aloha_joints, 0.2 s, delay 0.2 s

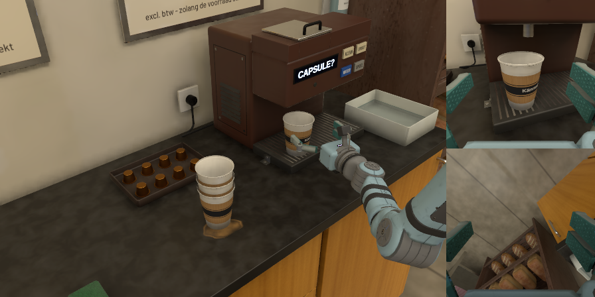R joints 70 0 45 0 -115 0, 552 -212 227, 0 0 -100, 0 100 0, 120. L joints 5 17 80 -83 -25 -79, 532 425 137, 89 46 1, 46 -89 -1, 120. Torso joints 489. Camera -452 526 691, 84 13 -52, 12 -99 -5
[0.088, 0.299, 1.399, -1.449, -0.438, -1.384, 1.00, 1.216, -0.001, 0.792, -0.001, -2.008, -0.001, 1.00, 0.489]

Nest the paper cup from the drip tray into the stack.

[0.321, 0.318, 1.074, -1.692, -0.363, -1.124, 1.00, 1.213, 0.000, 0.798, -0.001, -2.012, -0.001, 1.00, 0.489]
